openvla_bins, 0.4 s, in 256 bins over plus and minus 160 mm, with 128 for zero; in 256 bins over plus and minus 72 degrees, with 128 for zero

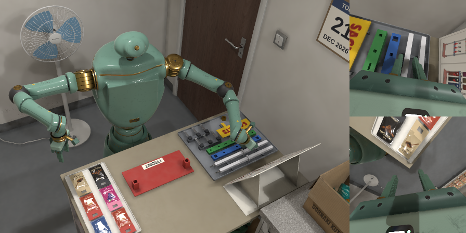R -519 179 1721, -6 71 70, -16 69 -71, 55. L 433 151 2011, 56 28 78, 51 63 -59, 26. Base. Camera 1543, 7 -71 -70

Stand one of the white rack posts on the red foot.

128 128 128 128 128 128 127 132 135 139 128 128 128 60 128 128 128
